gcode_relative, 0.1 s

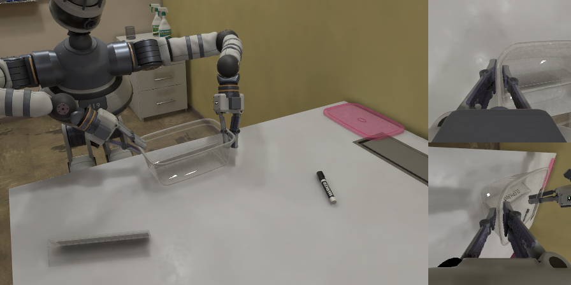R 386 73 91, 16 75 -64, 2 65 76, 13. L 459 337 75, 40 -18 -90, -1 -98 19, 11. Camera 1282 -108 625, -78 37 -51, 43 90 0

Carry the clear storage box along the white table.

T1 G91 G1 X-0.2 Y-0.1 Z-1.0 A0.1 B-0.3 C0.2 S53.3
T2 G91 G1 X0.4 Y-0.1 Z-1.0 A0.0 B0.0 C0.0 S6.6
